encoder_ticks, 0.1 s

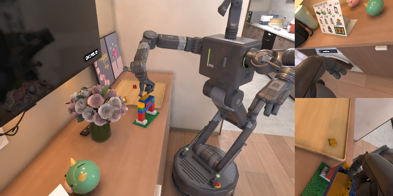R joints 102 30 -114 82 -66 97 20, 453 -199 161, 13 12 -98, -89 -43 -17, 37, tips 16 11 112, 15 81 111, 7 45 63, -10 43 56, -22 42 51. L joints 44 109 -29 124 93 -60 28, 357 420 327, 0 -1 -100, -100 0 0, 77, tips 15 0 124, 24 -93 126, 6 -93 125, -10 -40 66, -21 -39 60. Torso joints 296. Base. Camera 983 671 692, -47 -75 -47, -84 54 0
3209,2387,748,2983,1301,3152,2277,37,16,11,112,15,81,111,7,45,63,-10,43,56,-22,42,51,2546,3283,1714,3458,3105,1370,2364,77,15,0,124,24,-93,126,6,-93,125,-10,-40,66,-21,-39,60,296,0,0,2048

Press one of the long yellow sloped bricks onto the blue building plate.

3208,2383,748,2980,1305,3159,2278,22,16,11,113,15,81,112,7,44,63,-11,43,55,-21,41,51,2546,3283,1716,3457,3107,1367,2364,77,15,0,124,24,-93,126,6,-93,125,-10,-40,65,-21,-40,59,295,0,0,2048
